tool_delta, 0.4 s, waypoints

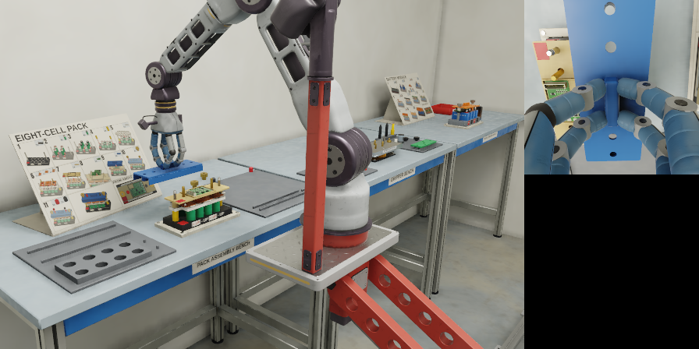R -266 397 1429, 1 100 0, -75 1 66, 8, tips 18 -11 146, 18 12 146, -18 12 146, -18 -12 146. Base. Camera 1430, 0 29 96, 100 -1 0

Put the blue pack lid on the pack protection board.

R466441504500501499492t500520490i500470483m500469482r500532482 B500500500
